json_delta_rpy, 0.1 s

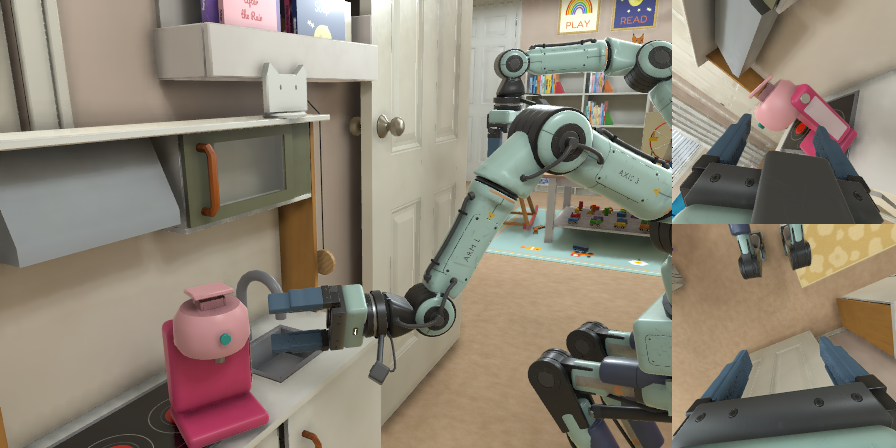R 364 3 299, 0 0 -100, 0 100 0, 94. L 319 739 147, 59 80 -2, 41 -33 -85, 89. Camera -236 1169 464, 69 -68 -24, -71 -71 -2

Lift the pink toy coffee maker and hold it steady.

{"left": {"position": {"x": 4.6, "y": -3.7, "z": -2.5}, "rotation": {"roll": -4.6, "pitch": -4.0, "yaw": 3.6}, "grip": 0.98}}
